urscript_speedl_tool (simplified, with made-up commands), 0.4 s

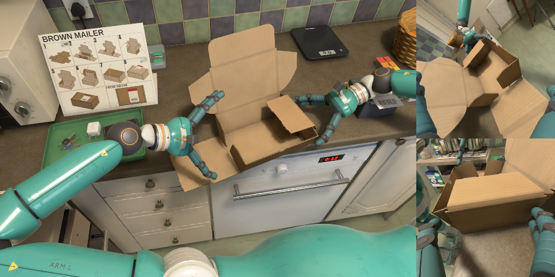R 253 622 540, -88 42 -24, -25 2 97, 126, tips 0 -83 140, 12 82 142, -12 82 142. L 4 537 429, 83 43 34, -8 71 -70, 126, tips 0 102 126, 12 -101 129, -12 -102 129. Base. Camera 1617, -4 79 62, 100 5 0

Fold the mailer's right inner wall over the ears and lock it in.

right: speedl(in_tool([0.000, 0.000, 0.000, 0.00, 0.00, 0.00]), a=5)
right: rq_move(0)
right: set_thumb([0.000, 0.000, 0.000])
right: set_index([0.000, 0.000, 0.000])
right: set_middle([0.000, 0.000, 0.000])
left: speedl(in_tool([-0.047, 0.061, 0.020, 0.07, 0.08, -0.69]), a=5)
left: rq_move(0)
left: set_thumb([0.000, 0.000, 0.000])
left: set_index([0.000, 0.000, 0.000])
left: set_middle([0.000, 0.000, 0.000])
set_base([0.000, 0.000, 0.000])
